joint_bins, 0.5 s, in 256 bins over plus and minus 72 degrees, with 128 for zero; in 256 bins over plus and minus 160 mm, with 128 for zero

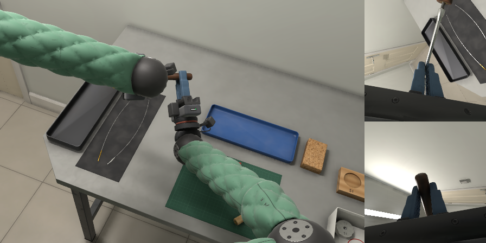R joints -52 116 23 109 110 65 89, 835 -466 252, 82 29 49, 37 36 -85, 18. L joints 126 -17 -116 77 -89 90 16, 763 -320 288, 61 43 -67, -67 -17 -72, 5. Torso joints 561. Camera 55 -527 1018, 63 3 -78, 16 -98 9

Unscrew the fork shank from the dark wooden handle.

128 128 128 128 128 128 128 0 118 134 139 116 148 132 116 0 128
